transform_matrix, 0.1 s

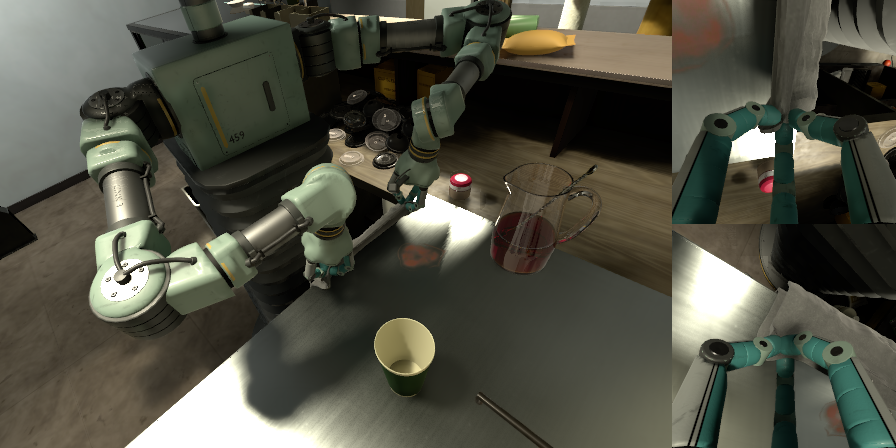R 347 -30 978, -25 -3 -97, -15 99 1, 2, tips 0 -9 142, 5 -1 142, -10 8 145. L 314 236 980, -25 -3 -97, -73 -65 21, 2, tips 0 11 144, 13 -4 144, -2 -1 146. Camera 769 -218 1519, -65 35 -68, 59 79 -15
right matrix: -0.955 -0.154 -0.252 0.347 -0.151 0.988 -0.034 -0.030 0.254 0.006 -0.967 0.978; gripper: 0.002; thumb: 0.000 -0.009 0.142; index: 0.005 -0.001 0.142; middle: -0.010 0.008 0.145
left matrix: 0.636 -0.730 -0.249 0.314 -0.759 -0.650 -0.034 0.236 -0.137 0.211 -0.968 0.980; gripper: 0.002; thumb: 0.000 0.011 0.144; index: 0.013 -0.004 0.144; middle: -0.002 -0.001 0.146

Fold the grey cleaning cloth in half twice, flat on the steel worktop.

right matrix: -0.979 -0.155 -0.136 0.391 -0.154 0.988 -0.017 -0.024 0.136 0.005 -0.991 0.962; gripper: 0.018; thumb: 0.000 0.008 0.131; index: -0.020 -0.012 0.122; middle: 0.017 -0.010 0.121
left matrix: 0.648 -0.749 -0.140 0.358 -0.758 -0.652 -0.021 0.242 -0.075 0.120 -0.990 0.964; gripper: 0.025; thumb: 0.000 -0.011 0.130; index: -0.017 0.009 0.122; middle: 0.028 0.016 0.116
